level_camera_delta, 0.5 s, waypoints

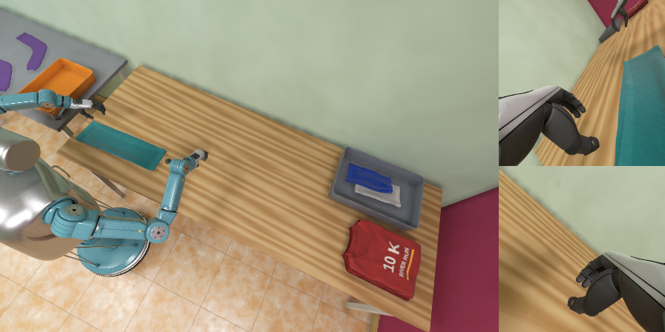R -164 1173 589, 8 99 12, 54 -15 83, 31, tips 15 24 124, 21 70 126, 4 70 125. L -740 1164 850, 23 97 9, -91 25 -34, 52, tips 15 -13 124, 21 -80 125, 4 -80 125. Base. Camera 1296, 7 90 44, 100 -8 0

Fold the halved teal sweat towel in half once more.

R500500500500500500501t500501500i500501500m500499500 L406561495499567509512t500506501i500494501m500494500 B500500500
